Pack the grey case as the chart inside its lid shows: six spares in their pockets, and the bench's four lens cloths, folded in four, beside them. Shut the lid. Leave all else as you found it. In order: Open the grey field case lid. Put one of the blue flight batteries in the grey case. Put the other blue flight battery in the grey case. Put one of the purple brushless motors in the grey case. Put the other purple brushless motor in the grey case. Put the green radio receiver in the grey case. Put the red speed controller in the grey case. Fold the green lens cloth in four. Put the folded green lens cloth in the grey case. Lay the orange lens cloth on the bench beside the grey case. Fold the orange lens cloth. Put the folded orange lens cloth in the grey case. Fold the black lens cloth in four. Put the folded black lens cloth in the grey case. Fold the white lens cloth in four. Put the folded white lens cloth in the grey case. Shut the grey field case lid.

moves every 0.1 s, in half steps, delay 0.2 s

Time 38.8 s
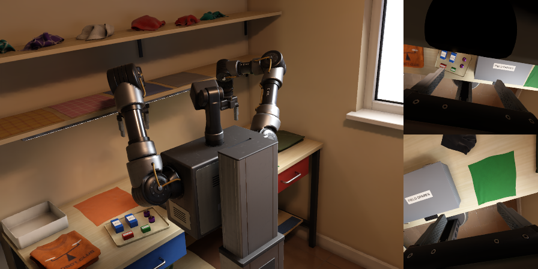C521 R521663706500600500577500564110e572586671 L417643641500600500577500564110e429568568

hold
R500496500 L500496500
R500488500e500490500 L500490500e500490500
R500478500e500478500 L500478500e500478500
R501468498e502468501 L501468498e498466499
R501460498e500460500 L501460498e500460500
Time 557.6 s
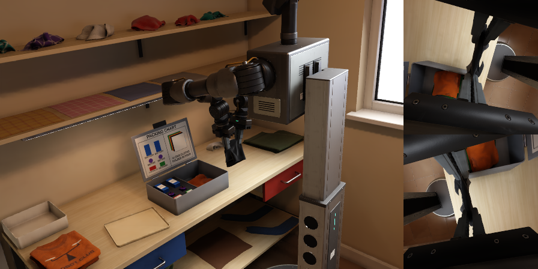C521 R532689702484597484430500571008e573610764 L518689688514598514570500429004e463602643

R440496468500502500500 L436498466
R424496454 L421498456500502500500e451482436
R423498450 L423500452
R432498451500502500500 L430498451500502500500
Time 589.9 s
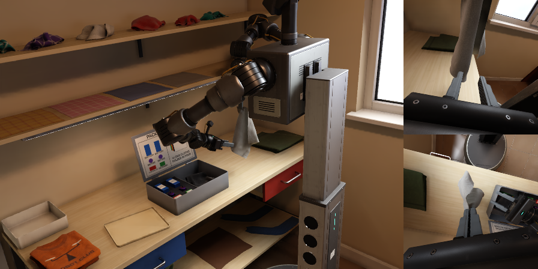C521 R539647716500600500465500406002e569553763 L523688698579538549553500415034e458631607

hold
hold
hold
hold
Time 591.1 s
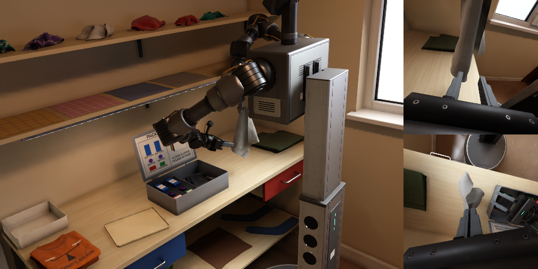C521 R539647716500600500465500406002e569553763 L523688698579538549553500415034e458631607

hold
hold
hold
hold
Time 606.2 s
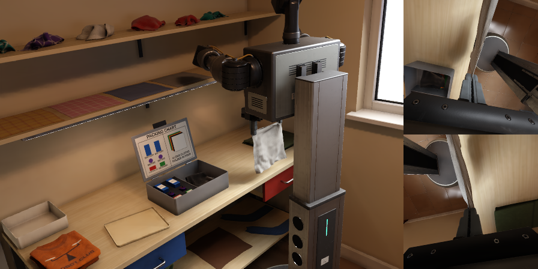C521 R588672720500600500431500572002e617574766 L550671684500600500570500428002e498577698

hold
hold
hold
hold
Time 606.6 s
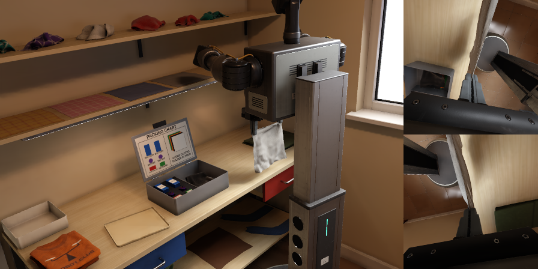C521 R589672720500600500431500572002e617574766 L551671684500600500570500428002e498577698

hold
hold
R525524478495500496500 L523516473495502496500
R546550454492500492500 L543532451491502492500
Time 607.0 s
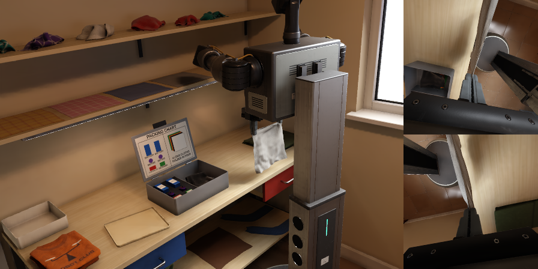C521 R589672720500600500431500572002e617574766 L551671684500600500570500428002e498577698

R544564458491498490500 L541548454491500492500
R531570474492498492500 L528562471492500492500
R514580488e508574492 L513578486
R506592496 L503592493
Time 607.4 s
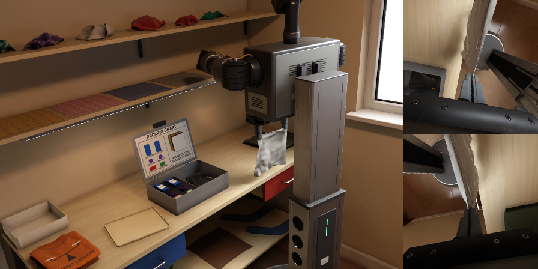C521 R595680713504600495431506572002e616584766 L557677677504600495569494428002e502584699

R503600499 L500602496e499586482
R503600499 L502602496e490596472
R504594502 L502592496e485600463
R501582503e524570480 L498582499
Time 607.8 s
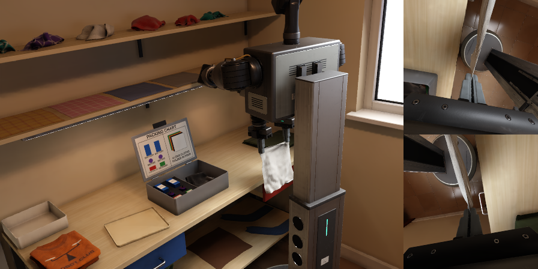C521 R597698712506600493431509572002e619601764 L559695675505600493569491428002e502601696

R490566513504498502500e528562481 L485572511504500502500
R478554526507498505500 L469564526505500504500
R461544544508500506500 L452556547507500505500
R449538559508500506500 L438550565507500505500
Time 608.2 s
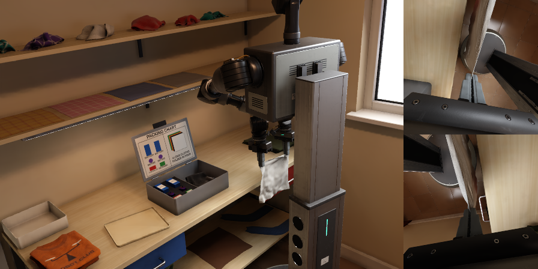C521 R596715712505600494431508572002e624616760 L558712676505600494569492428002e500617690

R439530566507500505500 L429542570507500505500
R437522567505498504500 L429534570507500505500e469492491
R436516568503498503500 L432524567e469492491
R439512567 L435516566e464502482
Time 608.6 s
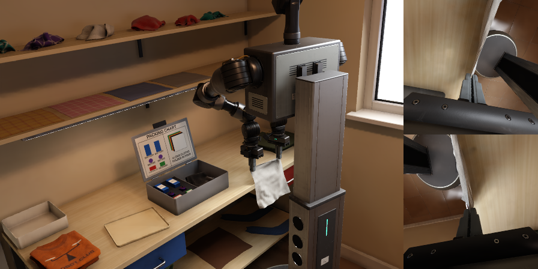C521 R587723723502600498431502573002e623619759 L547723688501600498570497428002e494620687

R439510567 L436510564e466502483
R435506570 L431510566e475494492
R435506570 L431510566
R436504568502500501500 L433508565
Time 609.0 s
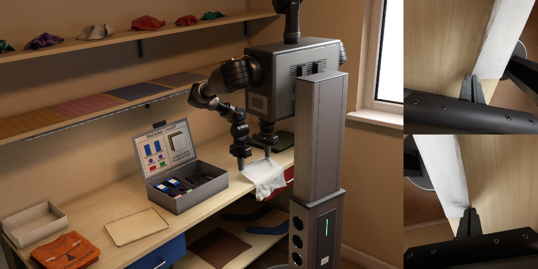C521 R574726736500600499431501572002e616618758 L534726702500600499570499428002e488619685

R439504567 L435506566
R438504569 L432506567
R439504567e431500468 L433506565e509508499
R444504561e431502464 L438506558
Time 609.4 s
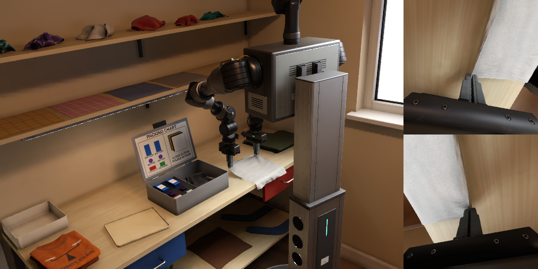C521 R560728750500600499431501572002e606618755 L520727716500600499570499428002e486617685

R461500540 L459506535
L482504512
hold
L499500497
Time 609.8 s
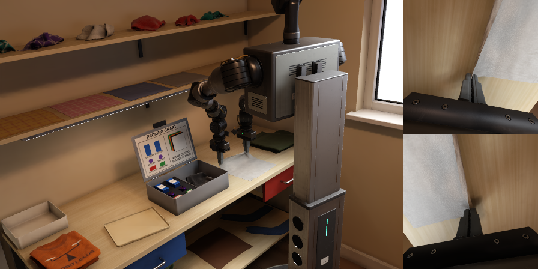C521 R548728762500600499431501572002e593618748 L509728727501600499570499428002e489618686

hold
hold
R503494497 L501496494501500503500
R513486490501498498500 L510484487505498504500
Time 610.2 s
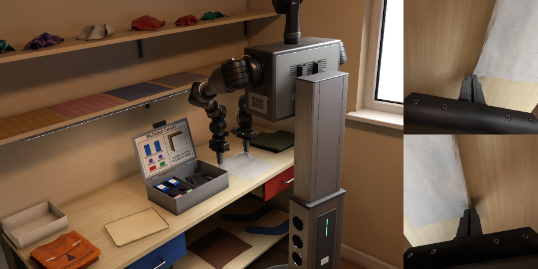C521 R549728762500600500431500572002e593618748 L509728727500600500569500428002e489618686

R522478485 L520476478506498507500
R526478479500496500500 L527476472506498507500
R530480476 L533480468506498507500
R534484471500498500500 L536484466506496507500
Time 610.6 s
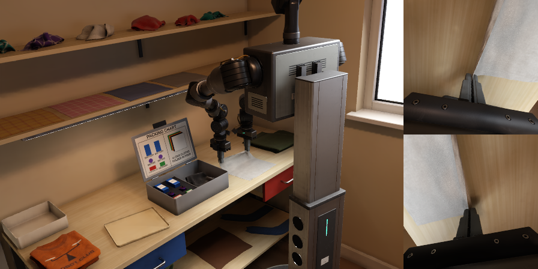C521 R550726760500600500430500571002e596616751 L511726725498600502570503429002e486616685

R537488468500498500500 L541488461504496506500
R540492467500496500500 L544494458505498504500
R541498465 L547498457506498507500e517508505
R542504463500498500500 L547504455506498507500
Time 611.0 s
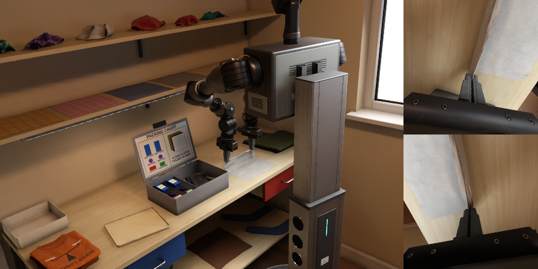C521 R557723754500600500429500570002e604613756 L519722718493600506571509431002e484616685

R542510463500498500500 L549512456504496506500
R542516463501496498500e524508504 L549518456504496506500
R541522465e520512500 L544522458506498507500
R537526468500498500500 L543528460507498505500
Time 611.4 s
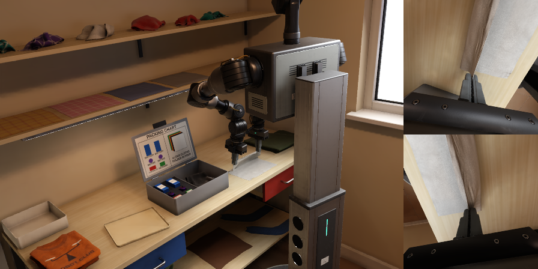C521 R565723747499600500427499569002e612614758 L529723709489599510572515432002e489619685

R532530470500498500500 L539532464503498503500
R531536474 L533536468
R525538478 L529540473
R521540481 L525542478
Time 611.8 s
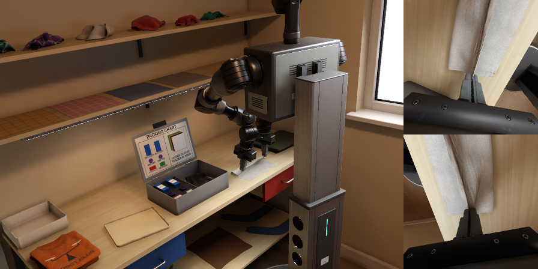C521 R573729740500600500426500567002e616618758 L538728701485598514573520434002e497627684

R514530488500500500500 L515532485
L506516492
hold
hold
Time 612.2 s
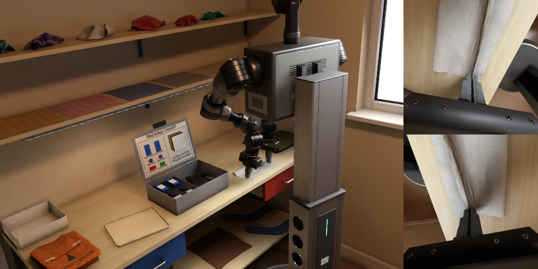C521 R577736737500600500426500567002e618624755 L543736697485598513573520434002e502633682

hold
R501506503
R503512503500500500506 L500498500500500500507
R504512500 L502498496
R506506496500500500510 L504498495500500500510
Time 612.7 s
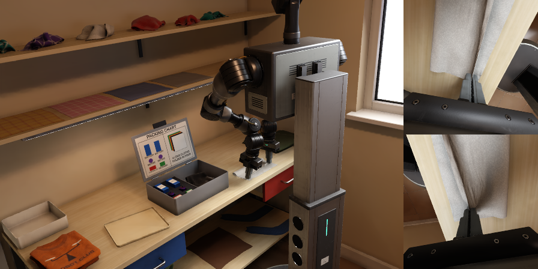C521 R577737737500600500426500567002e618624755 L543737697485598514573520434002e503634681

R505500493 L507498494
R505500493500500500506 L509498495500500500508
R505500493 L508498492
R507500494500500500506 L508498492500500500508
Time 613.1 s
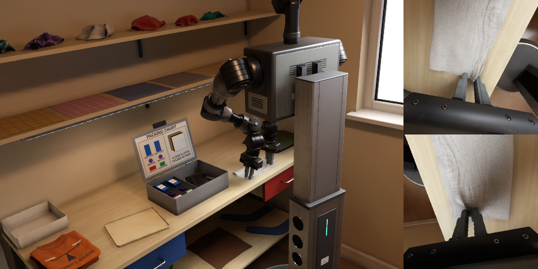C521 R579738736500600500426500567012e619625755 L544736696485598514573520434016e503634681

R506500496 L507498494
R506500496500500500506 L507498494500500500508
R504500495 L507498494
R504500495 L507498494
